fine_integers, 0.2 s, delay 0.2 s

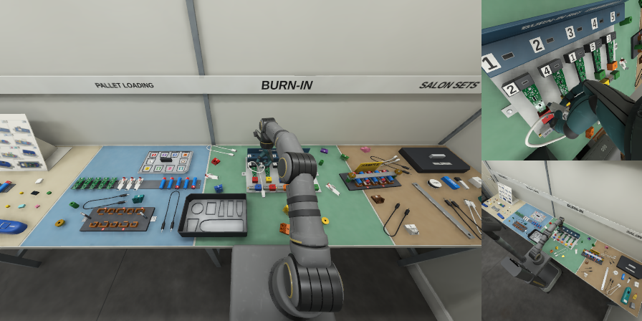R 531 63 75, -44 56 -71, -4 -80 -60, 3, tips 15 28 90, 15 49 92, 6 37 53. Base. Head 0 48. Camera 19 159 698, 67 0 -74, 0 -100 0
53071,6307,7514,-24301,-1403,5752,268,1494,2801,9020,1514,4909,9198,554,3748,5299,0,0,0,0,8392

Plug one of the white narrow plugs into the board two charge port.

53256,6384,8731,-22602,-5309,5998,0,1592,4226,8205,1838,3419,8232,555,3750,5290,13,-13,0,-6,8393
